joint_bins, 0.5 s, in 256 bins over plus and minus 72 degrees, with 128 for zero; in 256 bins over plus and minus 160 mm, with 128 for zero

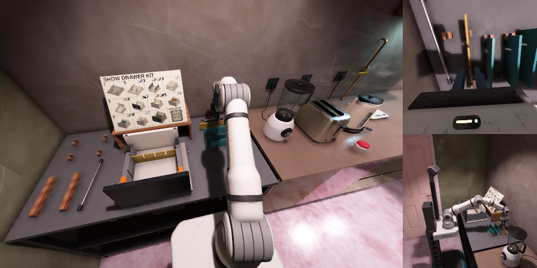R joints 11 57 62 0 61 79, 748 -133 97, 1 0 -100, -100 0 -1, 22. Torso joints 566. Base. Camera 3 133 739, 68 -15 -71, -21 -98 0

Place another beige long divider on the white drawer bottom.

128 131 129 129 124 128 51 128 128 128 128
